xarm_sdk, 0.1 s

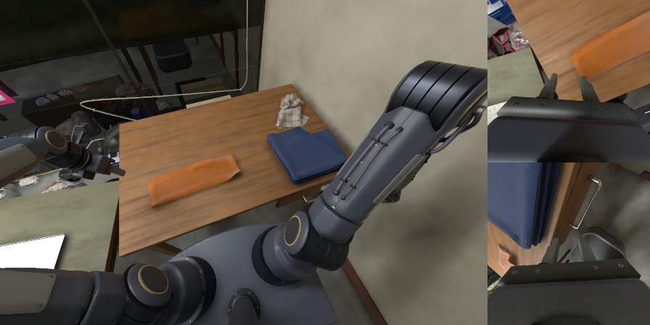R 212 -431 832, 39 20 -90, -76 -48 -44, 38. L 452 308 982, 23 -11 -97, -45 -90 0, 45. Base. Head -17 57. Camera 38 -21 1505, 51 -16 -84, -30 -96 0
right.set_servo_cartesian([212.0, -430.9, 831.9, -153.8, -1.8, -58.9])
right.set_gripper_position(292)
left.set_servo_cartesian([452.3, 307.6, 981.9, -179.9, -14.9, -26.5])
left.set_gripper_position(347)
base.move(0.0, 0.0, 0.0)
head.move(-17.2, 57.3)

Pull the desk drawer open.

right.set_servo_cartesian([209.7, -437.9, 813.8, -150.6, -1.5, -64.7])
left.set_servo_cartesian([452.4, 307.5, 981.8, -179.9, -14.9, -26.5])
base.move(-0.2, -0.1, 0.0)
